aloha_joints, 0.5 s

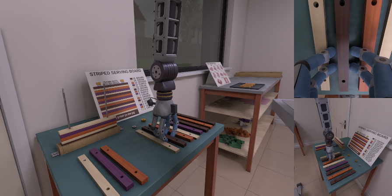R joints 21 51 123 0 7 85, 587 -158 854, -1 0 -100, -28 -96 0, 25, tips 18 -21 146, 18 20 146, -18 20 146, -18 -21 146. Torso joints 558. Base. Camera 385 331 1132, 48 -85 -23, -87 -49 -4
[0.375, 0.890, 2.146, 0.002, 0.115, 1.479, 0.20, 0.018, -0.021, 0.146, 0.018, 0.020, 0.146, -0.018, 0.020, 0.146, -0.018, -0.021, 0.146, 0.558, 0.000, 0.000, 0.000]

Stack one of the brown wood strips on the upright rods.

[0.373, 0.891, 2.147, 0.000, 0.112, 1.484, 0.14, 0.018, -0.017, 0.146, 0.018, 0.018, 0.146, -0.018, 0.017, 0.146, -0.018, -0.017, 0.146, 0.558, 0.000, 0.000, 0.000]
